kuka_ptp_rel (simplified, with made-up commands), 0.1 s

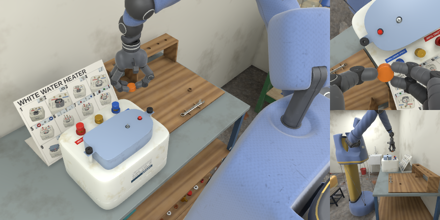R joints 127 23 -112 118 -69 26 124, 631 -24 342, 1 -1 -100, 50 86 0, 23, tips 0 -24 158, 15 20 160, -15 22 160. Torso joints 706. Base. Camera -84 528 1113, 50 -52 -70, -67 -74 7

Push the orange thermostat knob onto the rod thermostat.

PTP_REL {A1 0.01, A2 -1.27, A3 1.14, A4 1.24, A5 0.78, A6 -0.21, A7 2.35}
GRIP(8.1)
